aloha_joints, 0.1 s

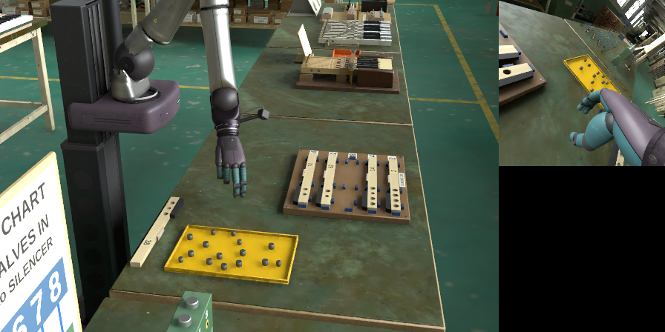R joints 3 40 -17 128 65 -21 -11, 396 -196 878, 0 0 -100, 33 -94 0, 45, tips 15 17 125, 24 77 126, 6 77 125, -10 40 66, -21 38 59. Torso joints 739. Base. Camera 697 -1621 1621, -17 89 -42, 98 18 0
[0.049, 0.703, -0.298, 2.240, 1.138, -0.369, -0.183, 0.47, 0.015, 0.017, 0.125, 0.024, 0.077, 0.126, 0.006, 0.077, 0.125, -0.010, 0.040, 0.066, -0.021, 0.038, 0.059, 0.739, 0.000, 0.000, 0.000]

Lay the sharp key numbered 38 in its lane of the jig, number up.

[0.053, 0.728, -0.371, 2.205, 1.660, -0.370, -0.444, 0.47, 0.015, 0.016, 0.125, 0.024, 0.076, 0.126, 0.006, 0.077, 0.125, -0.010, 0.040, 0.065, -0.021, 0.038, 0.059, 0.739, 0.000, 0.000, 0.000]
